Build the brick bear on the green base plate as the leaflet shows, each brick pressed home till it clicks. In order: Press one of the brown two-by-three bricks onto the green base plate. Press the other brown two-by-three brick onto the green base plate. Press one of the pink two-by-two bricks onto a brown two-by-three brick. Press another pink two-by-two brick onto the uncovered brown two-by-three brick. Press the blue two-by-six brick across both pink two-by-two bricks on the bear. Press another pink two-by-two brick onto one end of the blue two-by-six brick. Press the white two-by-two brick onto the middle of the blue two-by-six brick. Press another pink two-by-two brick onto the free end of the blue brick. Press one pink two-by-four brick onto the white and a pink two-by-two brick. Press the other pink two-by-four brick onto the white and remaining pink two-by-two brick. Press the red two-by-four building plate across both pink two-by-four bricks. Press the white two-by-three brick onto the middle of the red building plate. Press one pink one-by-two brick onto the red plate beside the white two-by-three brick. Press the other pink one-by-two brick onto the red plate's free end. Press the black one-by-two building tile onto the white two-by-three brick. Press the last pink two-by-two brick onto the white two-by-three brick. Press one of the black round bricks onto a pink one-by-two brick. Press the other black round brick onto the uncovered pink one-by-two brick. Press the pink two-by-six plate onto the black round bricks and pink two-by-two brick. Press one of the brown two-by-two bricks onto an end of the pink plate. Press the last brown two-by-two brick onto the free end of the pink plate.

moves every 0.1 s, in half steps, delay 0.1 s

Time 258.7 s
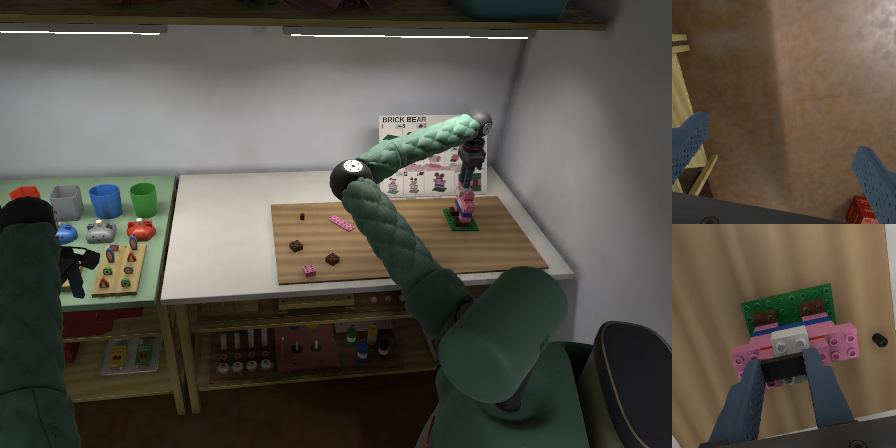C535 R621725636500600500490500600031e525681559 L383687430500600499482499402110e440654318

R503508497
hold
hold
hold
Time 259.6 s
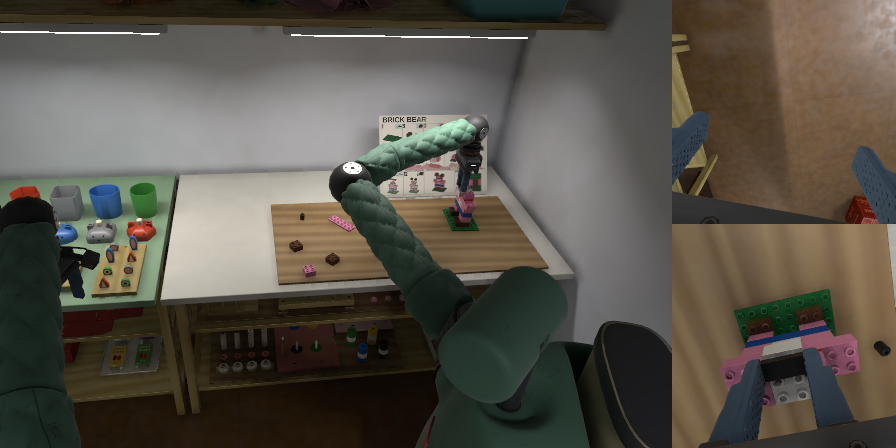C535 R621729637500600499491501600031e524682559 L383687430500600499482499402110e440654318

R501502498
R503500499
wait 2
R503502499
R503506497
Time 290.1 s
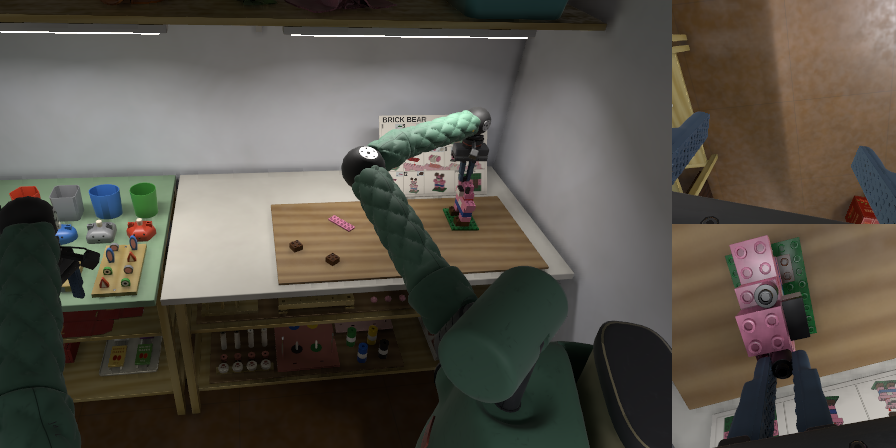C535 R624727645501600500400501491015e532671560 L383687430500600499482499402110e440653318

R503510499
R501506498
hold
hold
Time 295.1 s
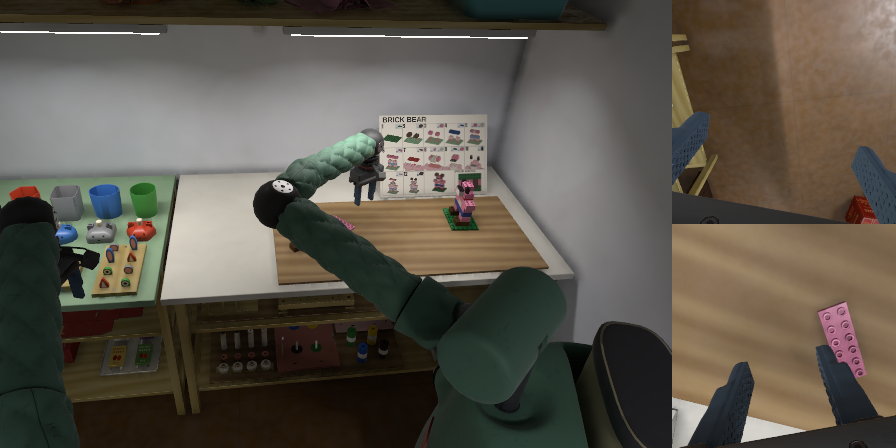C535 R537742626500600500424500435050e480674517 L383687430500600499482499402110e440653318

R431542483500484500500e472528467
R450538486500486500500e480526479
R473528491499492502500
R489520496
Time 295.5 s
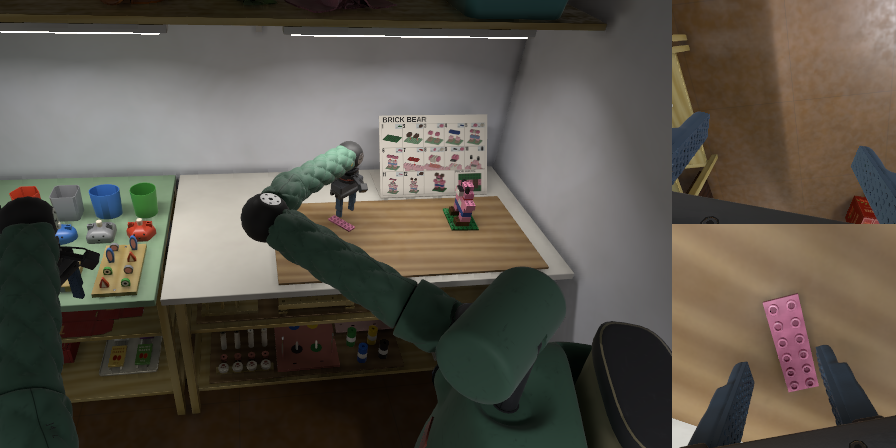C535 R523752623500600500432500427050e474678510 L383687430500600499482499402110e440653318

R499508497
R501500498
hold
hold
R501504498
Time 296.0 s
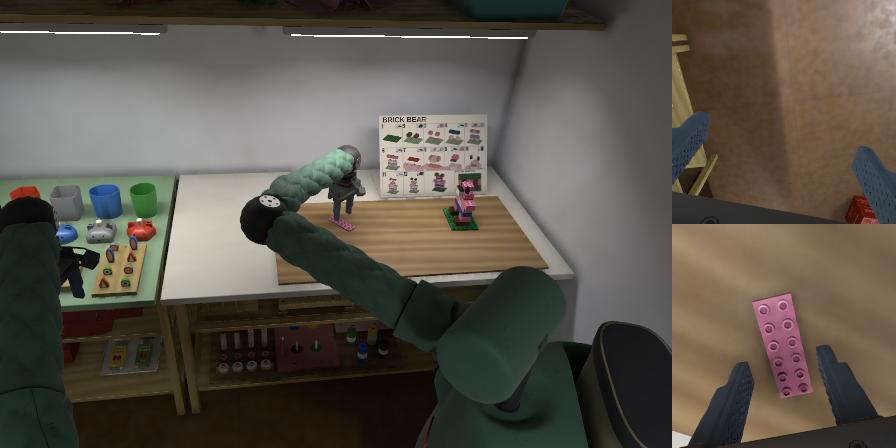C535 R522754623500600500432500426050e473680509 L383687430500600499482499402110e440653318

R501516498
R498526499
R498530499
R501524498
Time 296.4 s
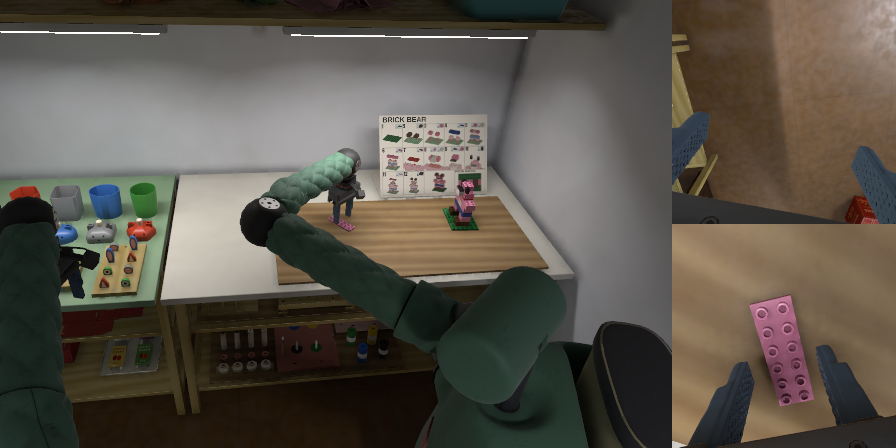C535 R522758623500600500432500426050e473682509 L383687430500600499482499402110e440653318

R501514496
hold
hold
R503496499500498500460
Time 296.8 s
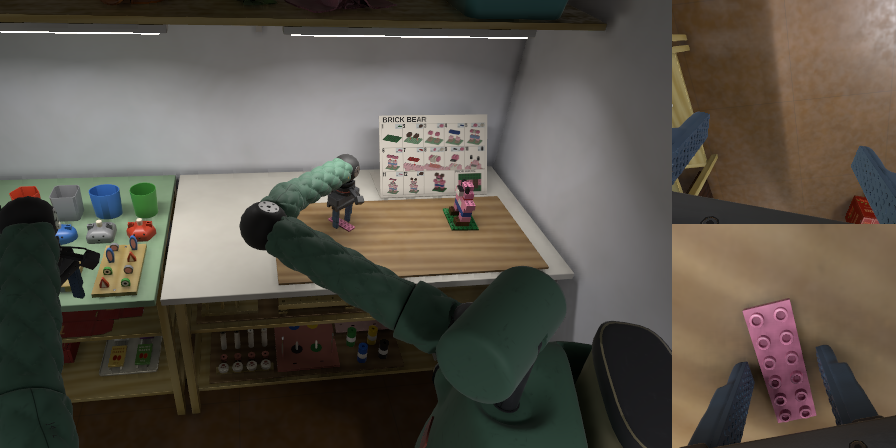C535 R522763623500600500432500426050e472685510 L383687430500600499482499402110e440653318

R503496499500498500460
R503496499500500500460
R501496498500500500465
hold
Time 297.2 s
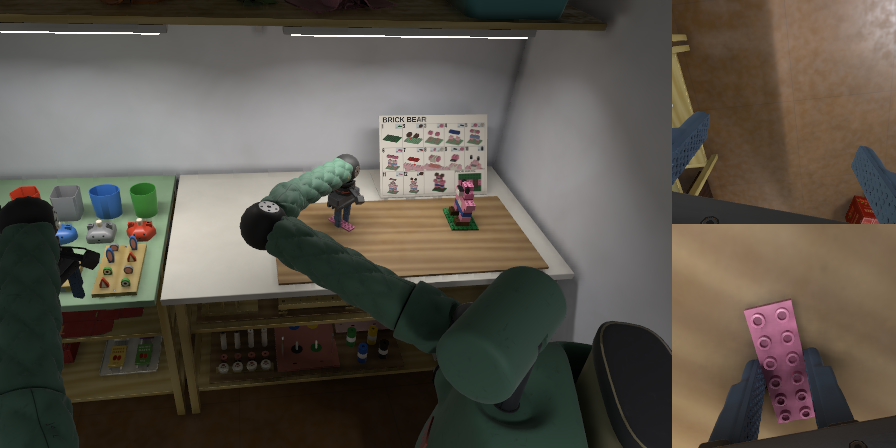C535 R522762623500600500433500426031e473685510 L383687430500600499482499402110e440653318

hold
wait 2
R503480499
R507462499502502501500
R523444501502508501500e507480505
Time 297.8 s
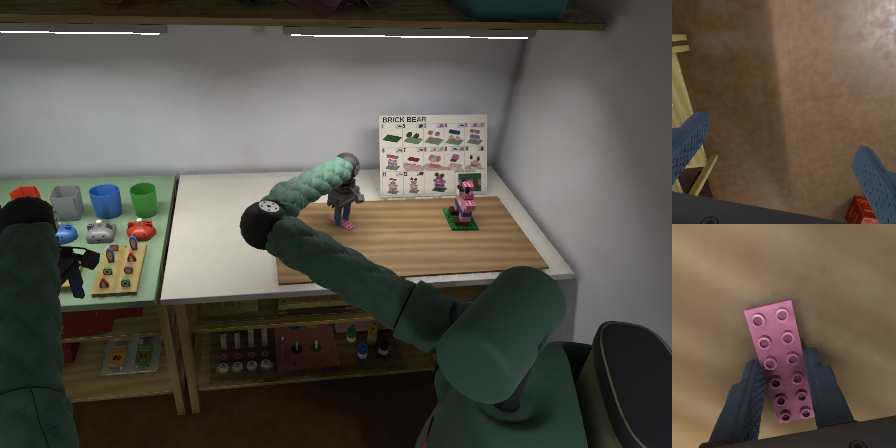C535 R522760623500600500433500426031e473684510 L383687430500600499482499402110e440653318

R546432503500512500500e517472517
R571430507500516500500
R584436510500520500500
R592442511500520500500
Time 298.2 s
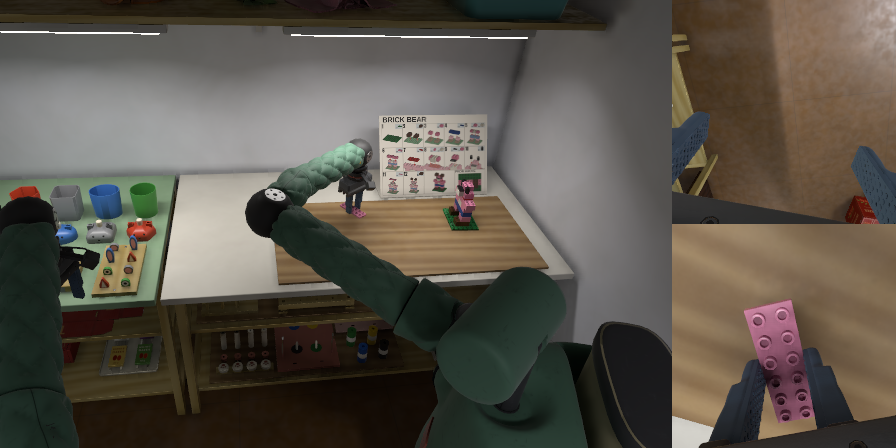C535 R533747624500600500426500433031e476677513 L383687430500600499482500402110e440653318

R592450511500518500500
R597452511500520500500e538486545
R599454512500520500500e541486547
R600456510500520500500e541492547
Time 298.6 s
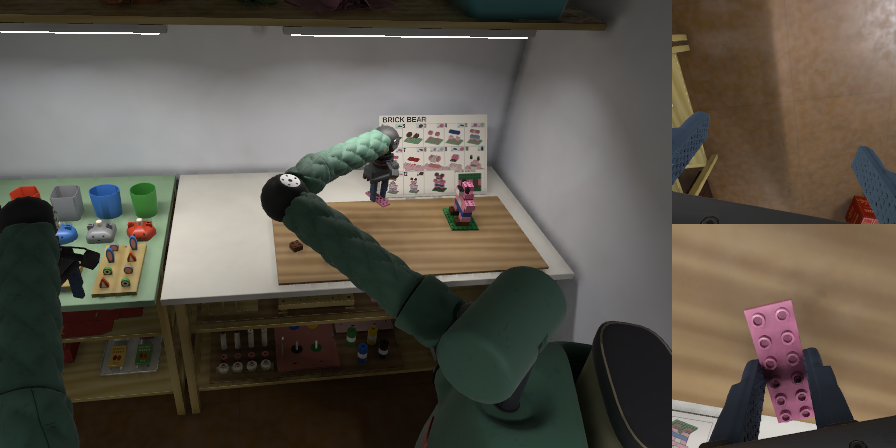C535 R553737627499600500417499445031e484672522 L383687430500600499482499402110e440653318

R600458510500520500500e543496548
R601460513501518498500e546496547
R601464513501518498500
R601466511500520500500
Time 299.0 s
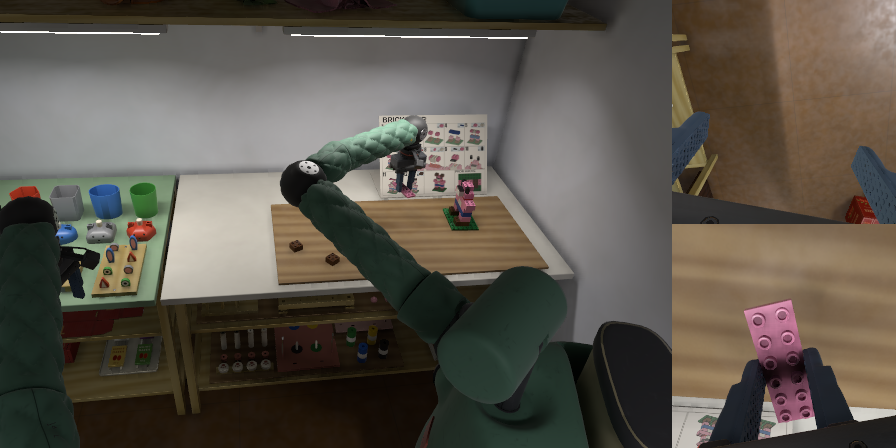C535 R574729631500600500410500457031e494668532 L383687430500600499482499402110e440653318

R603466511500520500500
R601470511500520500500
R601470511500518500500e559498545
R605472512500520500500e564498545
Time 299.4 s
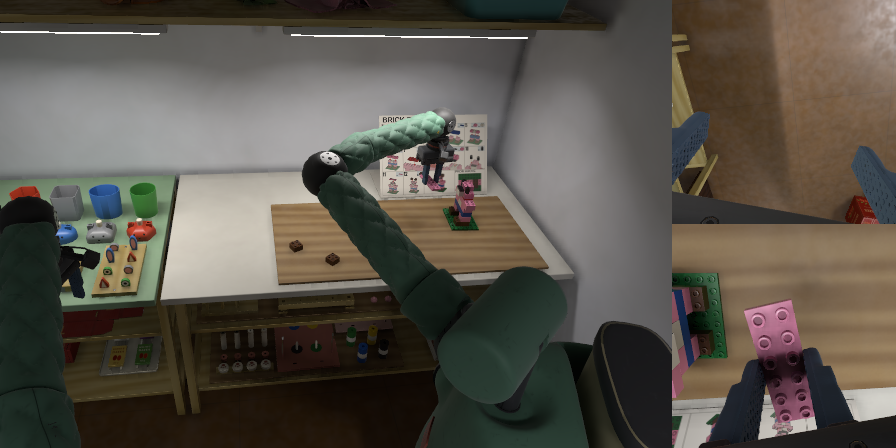C535 R596723633500600500404500471031e507667543 L384687430500600499482500402110e440653318

R605476512500520500500e567504547
R603484511503520499500e565510543
R595490510503516499500
R574500508500514500500
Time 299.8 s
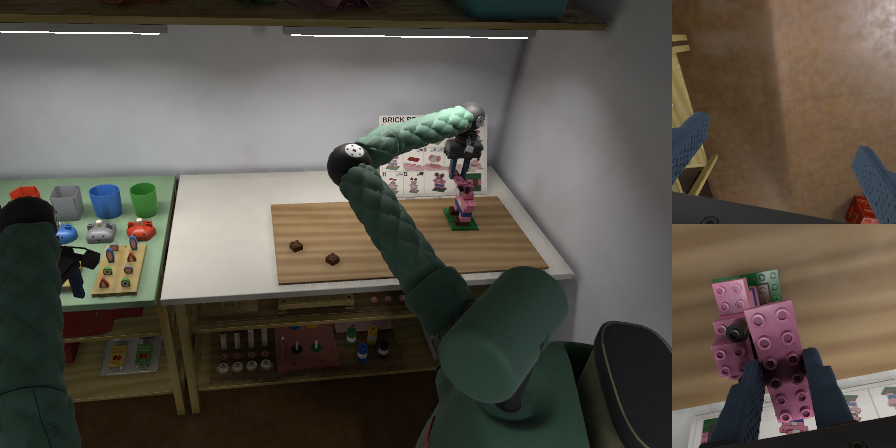C535 R618719637500600500401500485031e523666553 L384687430500600499482499402110e440653318

R552510504500510500500
R525518502
R507518499
R501510496
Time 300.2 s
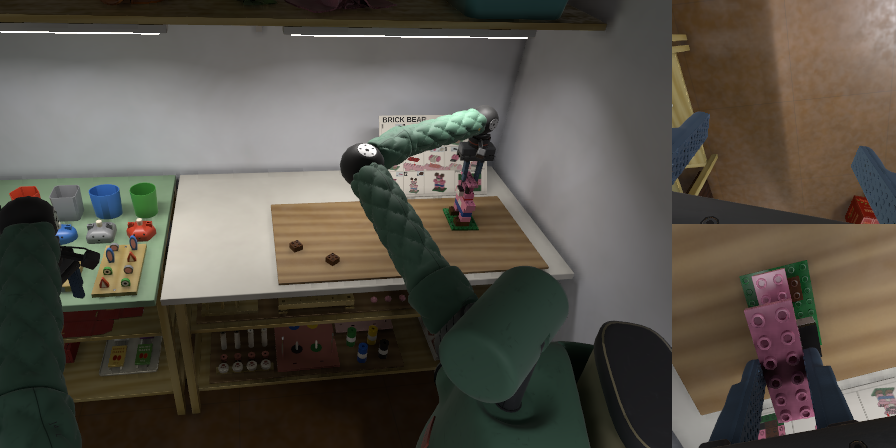C535 R627722638500600500400500491031e531668558 L383687430500600499482499402110e440653318

hold
hold
hold
R503498499500502500500
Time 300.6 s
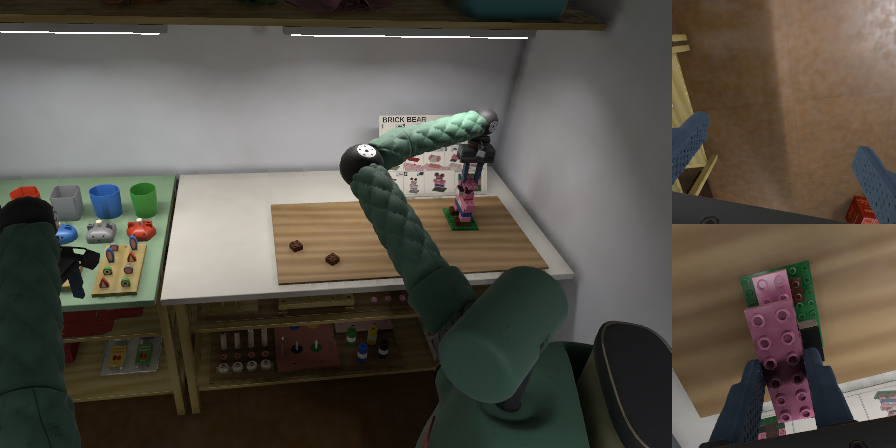C535 R627724638500600500400500491031e531669559 L383687430500600499482499402110e440653318

R500500500
R500502500
R501504498
R501504496
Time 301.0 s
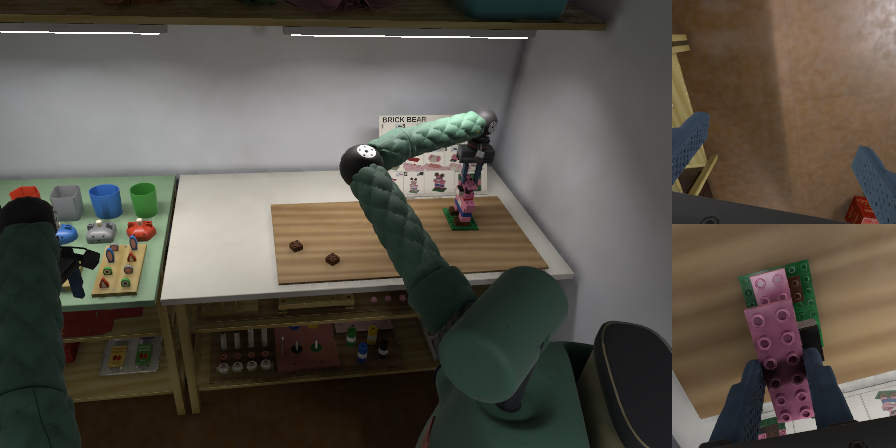C535 R627724638500600500400500491031e531669559 L383687430500600499482499402110e440653318

R501504496
hold
hold
R503506499
R503512499
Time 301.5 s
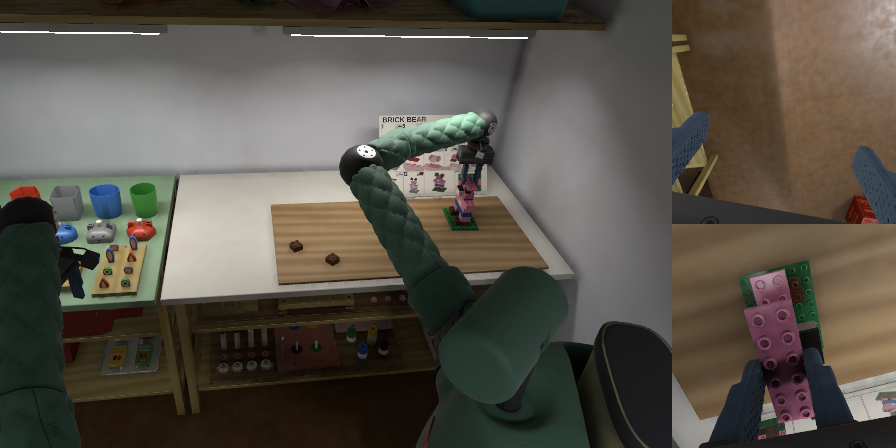C535 R627725638500600500400500491031e531669559 L383687430500600499482500402110e440653318

R503516499
R503520497
R501520496
R501524496
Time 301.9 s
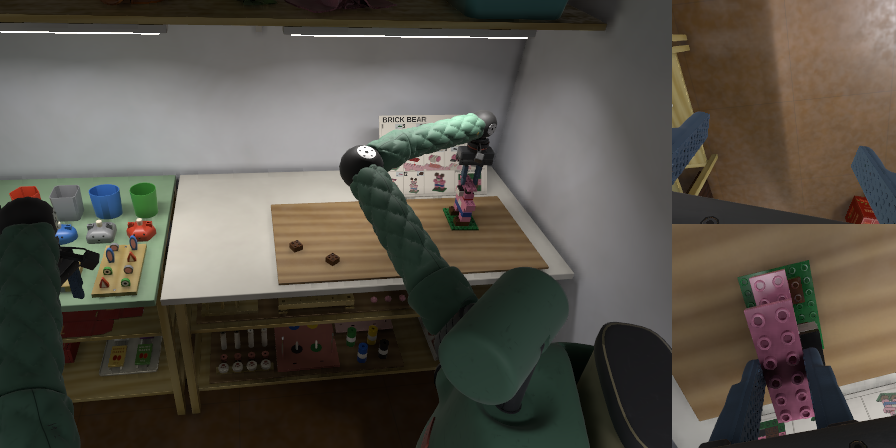C535 R627726638500600500400500491031e531670559 L383687430500600500482500402110e440653318

hold
hold
R503512497
R503500497500500500514
